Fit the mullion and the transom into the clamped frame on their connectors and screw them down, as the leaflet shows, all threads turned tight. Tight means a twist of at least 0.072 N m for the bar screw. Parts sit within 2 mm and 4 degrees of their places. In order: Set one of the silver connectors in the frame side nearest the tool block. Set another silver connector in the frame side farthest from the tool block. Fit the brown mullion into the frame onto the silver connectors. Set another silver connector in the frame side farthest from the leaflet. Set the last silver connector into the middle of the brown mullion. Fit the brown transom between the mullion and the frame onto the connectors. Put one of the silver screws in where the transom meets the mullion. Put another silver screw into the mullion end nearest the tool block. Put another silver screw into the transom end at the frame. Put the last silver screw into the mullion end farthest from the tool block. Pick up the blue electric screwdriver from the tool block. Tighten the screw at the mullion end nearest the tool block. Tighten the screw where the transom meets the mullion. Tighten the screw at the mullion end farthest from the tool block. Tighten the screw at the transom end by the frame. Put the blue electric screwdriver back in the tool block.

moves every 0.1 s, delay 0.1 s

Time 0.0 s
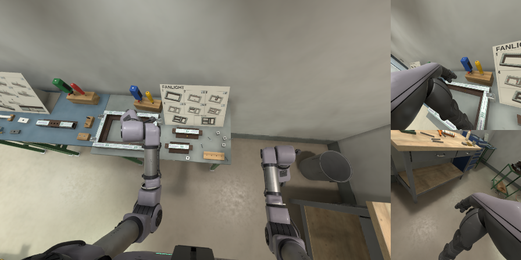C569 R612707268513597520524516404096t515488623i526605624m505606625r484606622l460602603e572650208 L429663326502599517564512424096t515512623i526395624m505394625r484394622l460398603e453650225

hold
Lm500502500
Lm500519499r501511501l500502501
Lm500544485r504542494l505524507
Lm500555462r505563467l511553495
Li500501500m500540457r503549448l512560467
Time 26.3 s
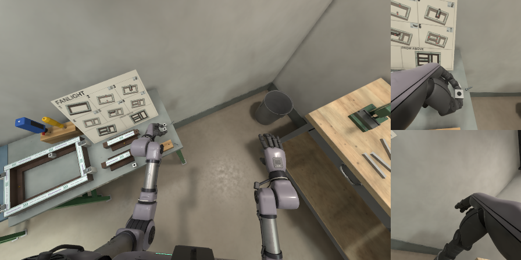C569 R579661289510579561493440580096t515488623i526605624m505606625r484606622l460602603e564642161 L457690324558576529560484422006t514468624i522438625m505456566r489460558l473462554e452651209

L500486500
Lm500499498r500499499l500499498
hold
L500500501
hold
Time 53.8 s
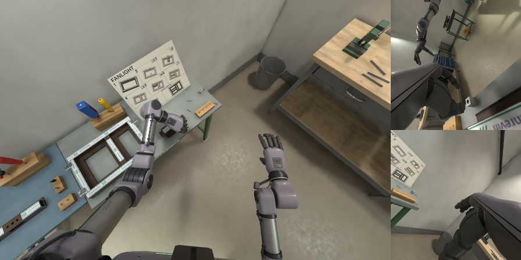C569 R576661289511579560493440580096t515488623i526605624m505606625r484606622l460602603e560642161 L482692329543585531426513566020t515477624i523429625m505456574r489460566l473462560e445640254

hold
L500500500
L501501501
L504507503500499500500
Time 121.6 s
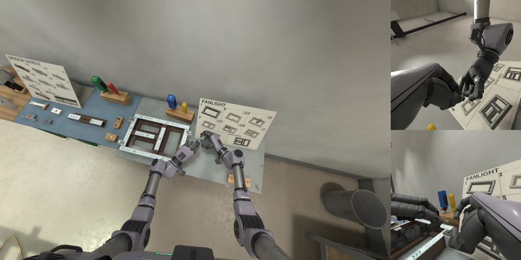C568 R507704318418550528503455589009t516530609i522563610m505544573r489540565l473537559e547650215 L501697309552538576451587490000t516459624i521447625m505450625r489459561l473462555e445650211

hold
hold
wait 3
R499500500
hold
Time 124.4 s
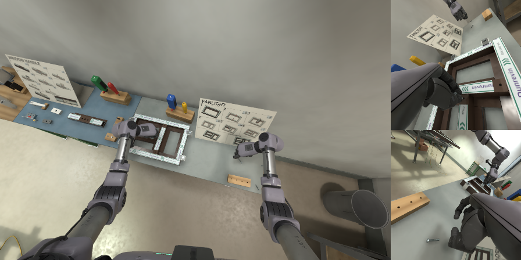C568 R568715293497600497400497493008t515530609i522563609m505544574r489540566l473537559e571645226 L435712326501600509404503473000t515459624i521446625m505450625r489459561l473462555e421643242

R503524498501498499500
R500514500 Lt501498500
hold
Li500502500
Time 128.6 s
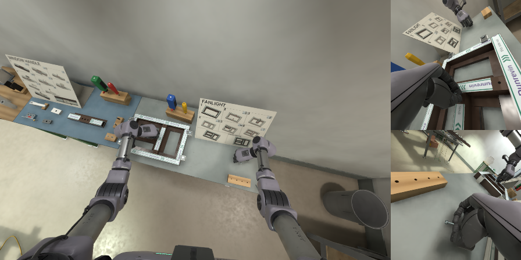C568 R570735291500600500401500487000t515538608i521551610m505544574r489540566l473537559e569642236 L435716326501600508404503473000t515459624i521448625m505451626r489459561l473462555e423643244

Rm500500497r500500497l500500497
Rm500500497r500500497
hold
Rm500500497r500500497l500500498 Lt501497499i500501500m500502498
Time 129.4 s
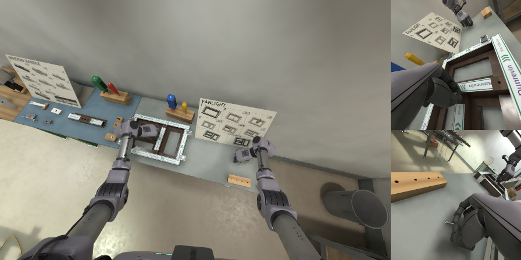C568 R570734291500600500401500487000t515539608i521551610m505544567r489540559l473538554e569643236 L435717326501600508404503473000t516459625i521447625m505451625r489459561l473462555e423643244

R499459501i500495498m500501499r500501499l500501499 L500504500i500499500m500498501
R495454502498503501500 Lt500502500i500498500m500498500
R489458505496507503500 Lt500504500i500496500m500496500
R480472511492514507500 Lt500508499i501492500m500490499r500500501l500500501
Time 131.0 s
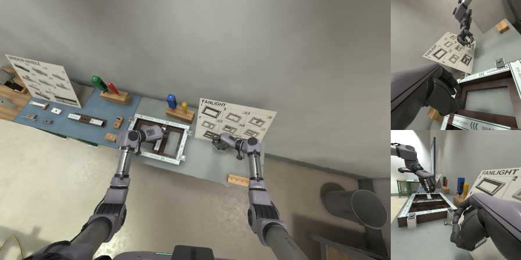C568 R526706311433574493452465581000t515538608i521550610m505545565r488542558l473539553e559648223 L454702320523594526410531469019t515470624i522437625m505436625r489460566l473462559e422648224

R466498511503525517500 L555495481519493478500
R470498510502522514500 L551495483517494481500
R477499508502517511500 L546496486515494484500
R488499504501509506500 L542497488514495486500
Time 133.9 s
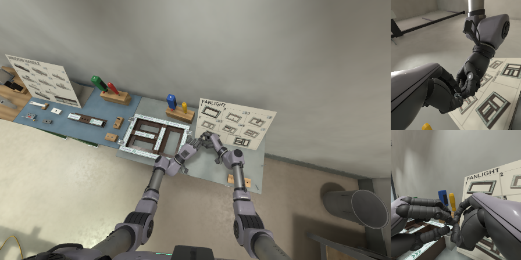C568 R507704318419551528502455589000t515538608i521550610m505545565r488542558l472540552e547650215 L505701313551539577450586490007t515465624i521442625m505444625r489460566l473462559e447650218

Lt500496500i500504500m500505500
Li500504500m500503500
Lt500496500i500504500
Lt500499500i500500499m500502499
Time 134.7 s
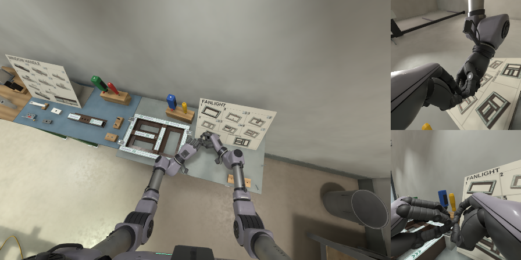C568 R507704318419551528502455589000t515538608i521550610m505545565r488542558l472540552e547650215 L505701313551539577450586490000t515461624i521446625m505450626r489460564l473462558e447650218

Lr500499498l500499498
hold
Rt501502499i500496497
Rt500501500i500499499 L500499499
R500500499t500499500i500501500
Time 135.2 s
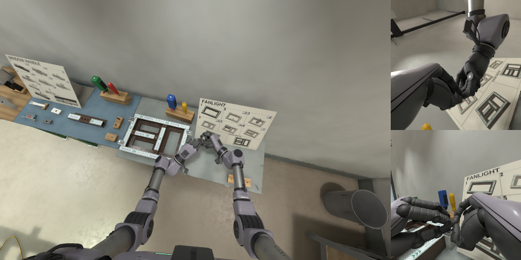C568 R507704318419551528502455589000t515538608i521550610m505545565r488542558l472540552e547650215 L505701313551539577450586490000t515461624i521447625m505451626r489459561l473461555e447650218

L499500499
R500500500t500499500i500501500
Rt500498500i500501500
Rt500496500i500503500
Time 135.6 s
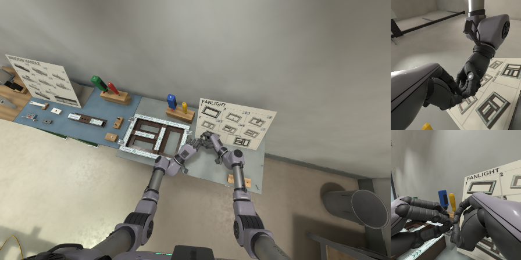C568 R507704318419551528502455589000t515537608i521551610m505545565r488542558l472540552e547650215 L505701313551539577450586490000t515461624i521447625m505451626r489459561l473461555e447650217

Rt500493500i501508500m500499503r500499502l500499502
Rt500492500i501510500m500499505r500499505l500499504 L500499500
Rt501495500m500499507r500499506l501498505 L497496496
Rt500499500m500500506r500499505l500499504 L493494491
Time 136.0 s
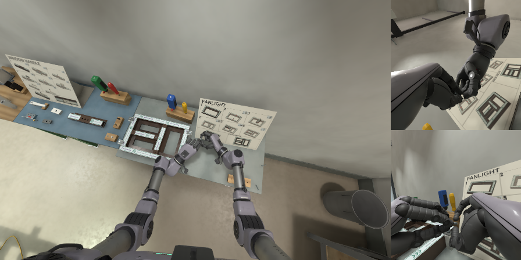C568 R507704318419551528502455589007t515530608i522560610m505544569r489541561l473539555e547650215 L505700313551539577450586490000t515460624i521447625m505452625r489459561l473461555e447650217

Rt500501500r500499503l500499503 L490493488
Rm500500502r500500502l500500502 L491492490t500496499i500502499
Rl500500502 L495495494
Rr500500501l500500501
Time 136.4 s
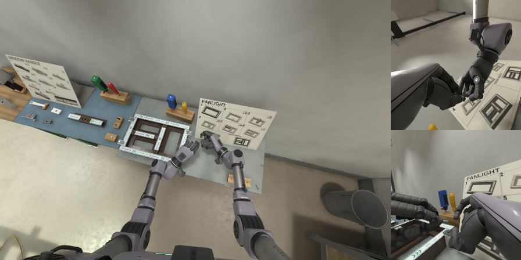C568 R507704318419551528502455589008t515530608i522562610m505544574r489540565l473538559e547650215 L501697308551539577450586489000t515460624i521447625m505452625r489459561l473461555e445650210

L500499500
hold
R502500499500501500500 L499500501
R515501495498503497500 L493501505497500502500
R530502490496504493500 L487501510493500505500
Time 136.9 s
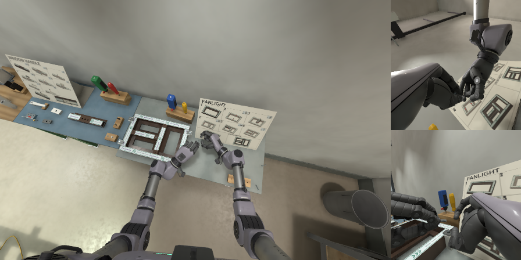C568 R508704318419551528503455589008t515530608i522562610m505543574r489540566l473538559e547650215 L501697308551539577450586490000t515459624i521448625m505452625r489459561l473461555e444650209

R544503484493506490500 L481502514490499508500
R554504481492508488500 L476502518488499509500
R558504480491508486500 L474502519488499510500
R557505481491508486500 L474501520488499510500
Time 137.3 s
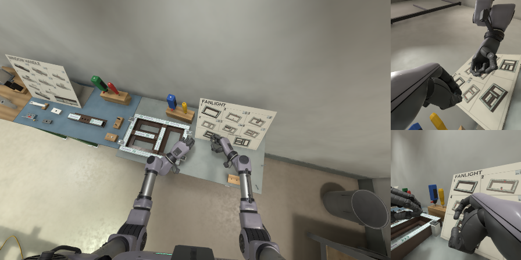C568 R526706311429564529505463593008t515530608i522562610m505543574r489540566l473538559e552651203 L493699314546554571442578478000t515459624i521448625m505452625r489459561l473461555e441650208

R558505481491509487500 L472501522486498511500
R558505481490509488500 L470502523485498511500
R558505482489509488500 L469503525484498512500
R559506482489509487500 L466503528483498513500
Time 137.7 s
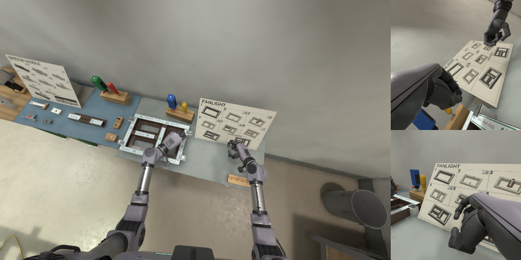C568 R552708303446580526511475596008t515530608i522562610m505543574r489540566l473538559e561649192 L480700323536573558432563463000t515459624i521448625m505452625r489459561l473461555e440651213

R558506482489508488500 L465503528482499514500
R557506481489508489500 L463504529481499514500
R558506482488509489500 L460505533479498516500
R558506482487509489500 L458507534478499517500
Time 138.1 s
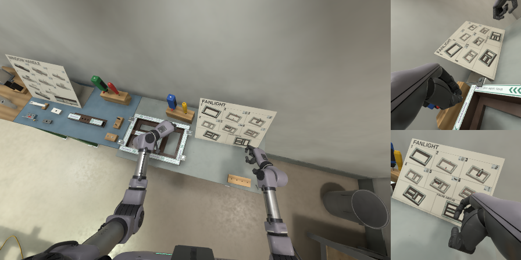C568 R578711294464592518520489597008t515530608i522562610m505543574r489540566l473538559e574646186 L464702334519591537422537449000t515459624i521448625m505452625r489459561l473461555e437649228

R559506482487508489500 L464511530481499514500
R556508483487508490500 L474515521486499510500
R546516485489507492500 L487519509492500506500
R532522490493505494500 L496517503
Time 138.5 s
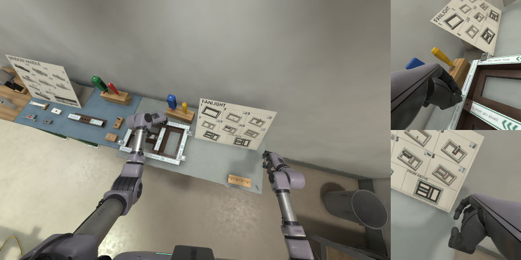C568 R603714286480598503531504595008t515530608i522562610m505543574r489540566l473538559e586641186 L448708346500599510419506442000t515459624i521448625m505452625r489459561l473461555e435642251

R517527494 L499512499
R505525498
R499515500499500499500
hold
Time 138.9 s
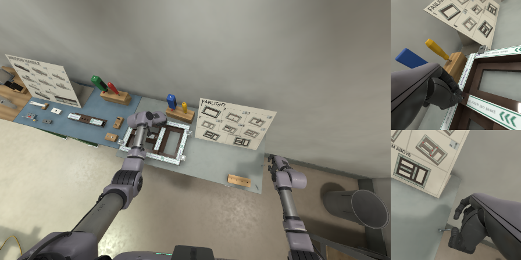C568 R612724283484599497536508593008t515530608i522562610m505543574r489540566l473538559e586642191 L447712347498600508419503442000t515459624i521448625m505452625r489459561l473461555e436640255

L501500500
hold
R500501500
R500503500 L500501500499500501500
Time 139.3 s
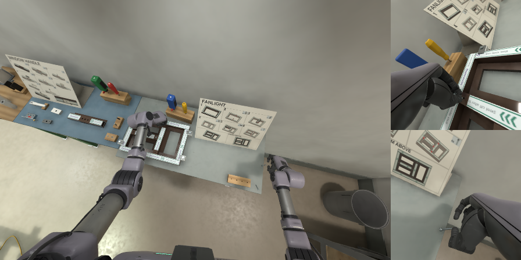C568 R612725283485599497536508593008t515530608i522562610m505543574r489540566l473538559e585643192 L447712347497600508419503442000t515459624i521448625m505452625r489459561l473461555e436640255

R500504500 L501502500
R500504500 L502503500499500500500
R500504500 L501503499498500500500
R500505500 L500502499
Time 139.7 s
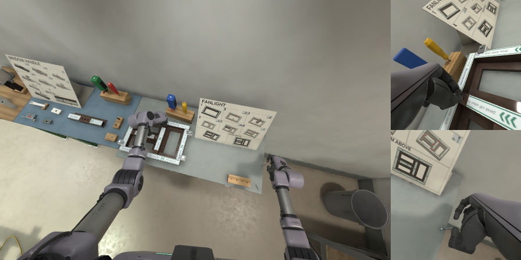C568 R612727283485599497536509593008t515530608i522562610m505543574r489540566l473538559e584643192 L447713346497600507419502442000t515459624i521448625m505452625r489459561l473461555e437639256

R500505500 L500501500
R500504500 L500501501
R500505500 L500501501
R500505500 L500501501
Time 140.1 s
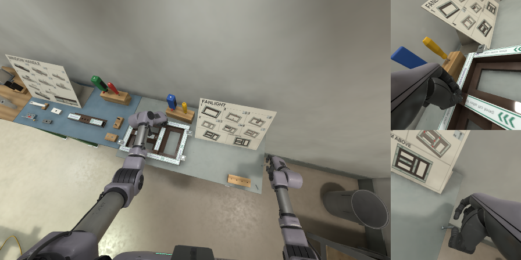C568 R612729283485599497536509593008t515530608i522562610m505543574r489540566l473538559e584644194 L447714346497600506419501442000t515459624i521448625m505452625r489459561l473461555e437639257

R500505500 L500501501
R500505500500499501500 L501501501
R500504500 L501501501
R500504500 L500501501
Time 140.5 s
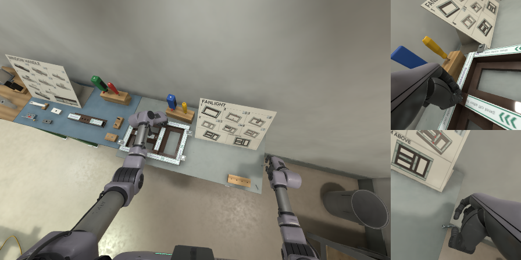C568 R612731283485599497535509593008t515530608i522562610m505543574r489540566l473538559e583644195 L448714347497600506419501442000t515459624i521448625m505452625r489459561l473461555e437638257

R499505499
R499505500 L499502500
R500504500 L500503499
R500504500 L500503500
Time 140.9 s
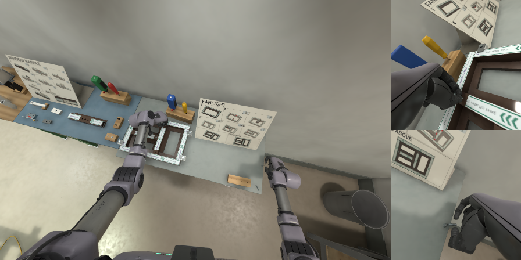C568 R612733282484599496535509593008t515530608i522562610m505543574r489540566l473538559e583644196 L448715347497600506419501442000t515459624i521448625m505452625r489459561l473461555e437638258

R500505499 L500503500
R500505500 L500502500
R500504500
R501503500
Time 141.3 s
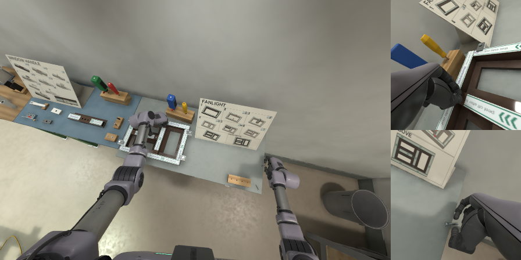C568 R612735282484599497535509593008t515530608i522562610m505543574r489540566l473538559e582645197 L448716347497600506419501442000t515459624i521448625m505452625r489459561l473461555e437638258

R500499500
hold
hold
hold
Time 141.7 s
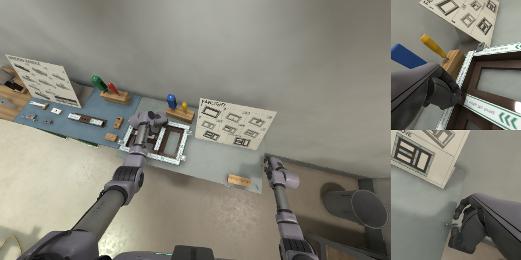C568 R612735283484599497535509593008t515530608i522562610m505543574r489540566l473538559e582645198 L448716347497600506419501442000t515459624i521448625m505452625r489459561l473461555e437638258

hold
hold
R500502500
R501503501500500499500
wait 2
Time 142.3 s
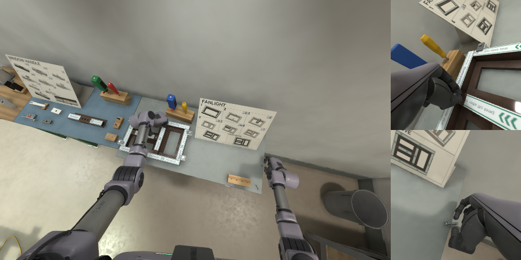C568 R612736283485599496535509593008t515530608i522562610m505543574r489540566l473538559e582645198 L448716347497600506419501442000t515459624i521448625m505452625r489459561l473461555e437638258

hold
Rt500502500i500498500
Rt500505500i499495500
hold
Rt500504500i499494499
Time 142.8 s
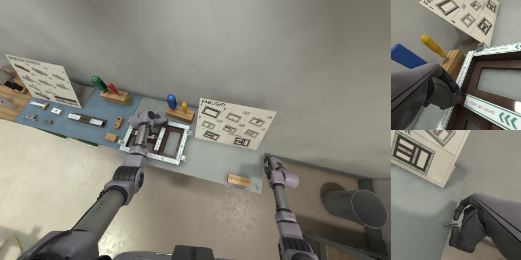C568 R612736283485599496535509593003t515533608i522559610m505543574r489540566l473538559e582645198 L448716347497600506419501442000t515459624i521448625m505452625r489459561l473461555e437638258

Ri499494499
Rt500502500
Rt500503500i499495500
Rt500504500
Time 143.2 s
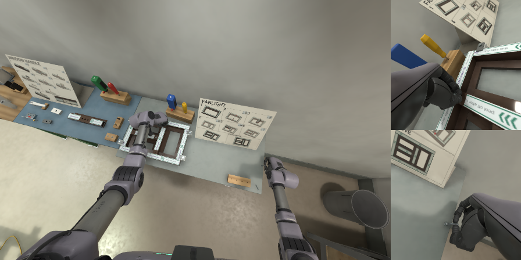C568 R612736283485599497535509593000t515536608i521552609m505543574r489540566l473538559e582645198 L448716347497600506419501442000t515459624i521448625m505452625r489459561l473461555e437638258

Rt500504500
Rt501501499i500499499
Rt501502498i500497497m500500497r500500497l500500498
hold
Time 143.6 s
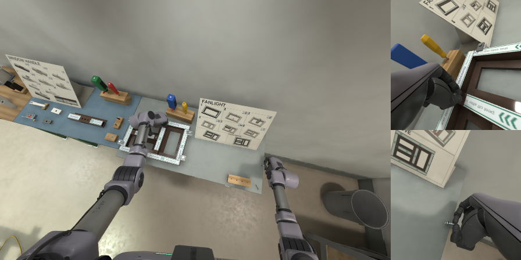C568 R612736283485599497535509593000t515538609i521551610m505543574r489540566l473538559e582645198 L448716347497600506419501442000t515459624i521448625m505452625r489459561l473461555e437638258

Rt501504499i500496498m500500497r500500497l500500497
Rt501503499m500500497r500500497
Rt500502500i500497499m500500497l500500498
Rr500501498l500501498 Lt500498499m500502499
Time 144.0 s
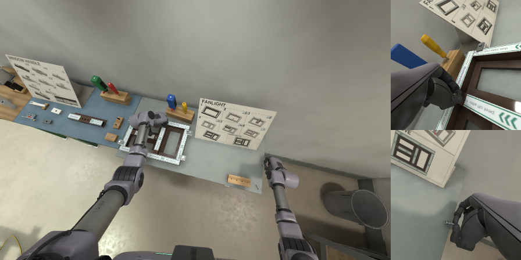C568 R612736283485599497535509593000t515538608i521550609m505544569r489540561l473538556e582645198 L448716347497600506419501442000t515459624i521448625m505452625r489459561l473461555e437638258

R500498500 L500502500t500501499i500499500m500498499r500500501l500500501
R499494500t501502499 L500505500t500506500i501493501m500490500r500501503l500501503
R497485500 L500505500t500510501i501490501m500485501r500501504l500501504
R493475501 L500503500t500509501i501490500m500487501
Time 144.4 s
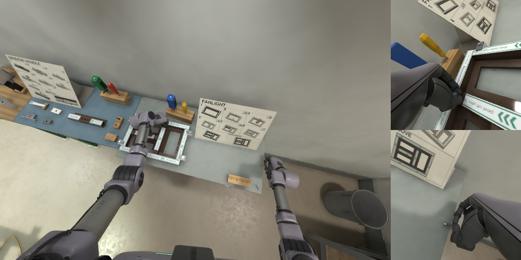C568 R612734283485599497535508593000t515538608i521550610m505543568r488541560l473539554e582645197 L448718347497600506419501442003t515462624i521443625m505446625r489460563l473462557e437638259

R482465505 Li500495500r500500502
R470459508 Lm500498500
R460463511503498503500t501503499i500497498 L499500500
R453471514507495506500i500496498m500500499
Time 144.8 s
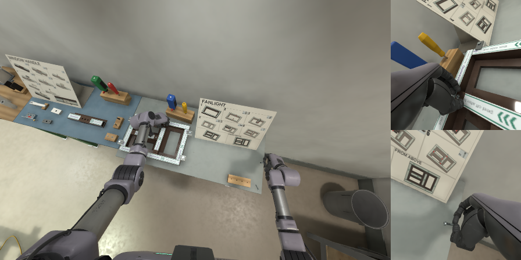C568 R602718286485599497535508594000t515538608i521550610m505543568r488541560l473539554e581644190 L448718347497600506419501442018t515469624i522436625m505436626r489460566l473462559e437637259

R448484516510493509500i500496497r500501499l500500499
R444492518513491511500t501504498i500495497m500501498r500501498 L500498500
R441495519515491512500m500501498l500501498 L500490500
R442495519514491512500 L500480499
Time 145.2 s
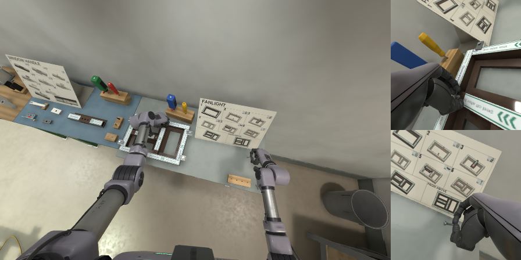C568 R579711293472595511524496597000t515538608i521550610m505544566r488542559l473539553e571647187 L448717347497600506419501442018t515469624i522436626m505436626r489460566l473462559e437637259

R442495519514491513500m500500499r500500499 L503472497
R443495519513491514500 L509470493502500498500
R444495519512490514500 L521477483510501492500
R443496520512490514500 L531486472517502487500
